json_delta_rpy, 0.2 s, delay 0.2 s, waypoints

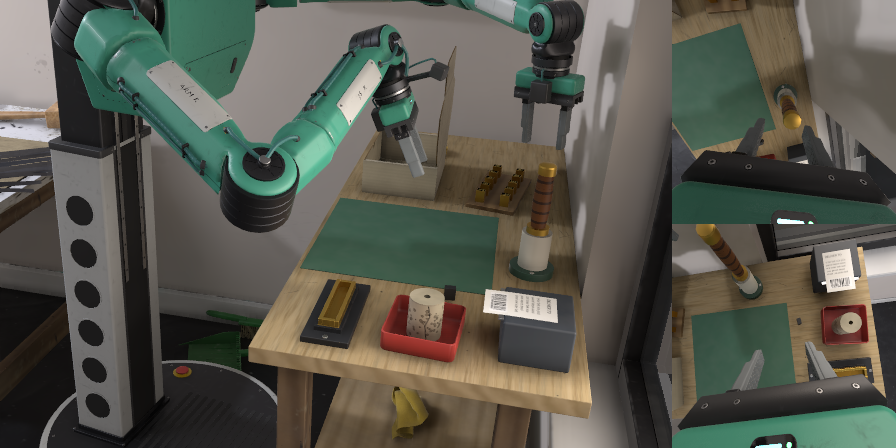R 546 -8 236, 40 8 -91, 20 -98 0, 61. L 737 143 265, 5 2 -100, 96 -29 4, 55. Base. Camera 867 -1295 716, -31 85 -42, 93 36 4

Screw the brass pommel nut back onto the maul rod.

{"right": {"position": {"x": -0.4, "y": 0.6, "z": 0.5}, "rotation": {"roll": -0.2, "pitch": 0.0, "yaw": 0.0}}, "left": {"position": {"x": -81.2, "y": 43.7, "z": 30.0}, "rotation": {"roll": 4.5, "pitch": -13.3, "yaw": -0.6}}, "base": {"forward": 0.2, "left": 0.3, "turn_left": 0.0}}
